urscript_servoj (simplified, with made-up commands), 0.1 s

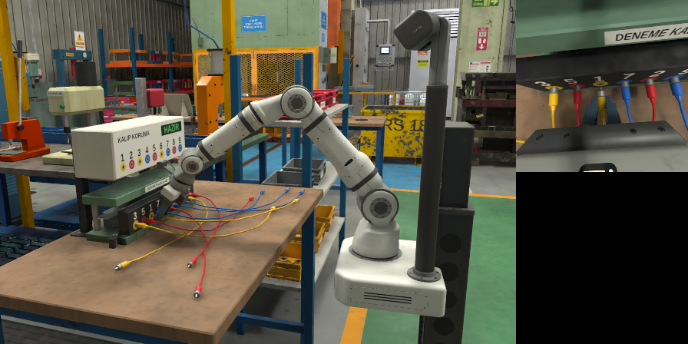R joints -12 33 91 -20 24 31, 747 110 917, 54 -3 -84, -6 -100 0, 14. Torso joints 402. Base. Camera 54 1419 1381, 26 -94 -22, -96 -26 -1
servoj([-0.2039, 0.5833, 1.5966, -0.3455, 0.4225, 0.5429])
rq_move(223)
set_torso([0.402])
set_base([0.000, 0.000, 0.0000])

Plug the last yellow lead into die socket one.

servoj([-0.1990, 0.6042, 1.5609, -0.3295, 0.4349, 0.5226])
rq_move(255)
